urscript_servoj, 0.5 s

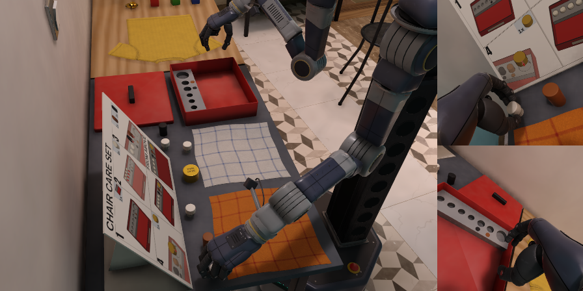R joints 33 5 18 120 31 -94 -41, 369 -380 927, 10 0 -99, 99 0 10, 45, tips 15 17 124, 24 76 125, 6 77 125, -10 40 66, -21 39 59. L joints 21 10 11 86 18 -49 -26, 522 395 811, 22 5 -97, -95 -21 -23, 23, tips 15 -26 125, 24 -65 126, 6 -65 125, -10 -40 67, -21 -39 59. Torso joints 615. Base. Camera 631 851 1633, -16 -71 -69, -98 20 3
servoj([0.5845, 0.0877, 0.3136, 2.0922, 0.5439, -1.6458, -0.7136]) # right
rq_move(136) # right
set_thumb([0.015, 0.017, 0.124]) # right
set_index([0.024, 0.076, 0.125]) # right
set_middle([0.006, 0.077, 0.125]) # right
set_ring([-0.010, 0.040, 0.066]) # right
set_little([-0.021, 0.039, 0.059]) # right
servoj([0.3602, 0.1778, 0.1963, 1.5021, 0.3058, -0.8592, -0.4473]) # left
rq_move(193) # left
set_thumb([0.015, -0.026, 0.125]) # left
set_index([0.024, -0.065, 0.126]) # left
set_middle([0.006, -0.065, 0.125]) # left
set_ring([-0.010, -0.040, 0.067]) # left
set_little([-0.021, -0.039, 0.059]) # left
set_torso([0.615])
set_base([0.000, 0.000, 0.0000])

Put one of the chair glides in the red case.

rq_move(135) # right
set_ring([-0.010, 0.040, 0.067]) # right
servoj([0.3535, 0.2095, 0.1942, 1.6145, 0.2618, -0.9943, -0.3865]) # left
rq_move(241) # left
set_thumb([0.016, -0.041, 0.121]) # left
set_index([0.023, -0.057, 0.124]) # left
set_middle([0.007, -0.059, 0.124]) # left
set_ring([-0.010, -0.040, 0.064]) # left
set_little([-0.021, -0.039, 0.056]) # left
set_base([0.000, 0.000, -0.0001])
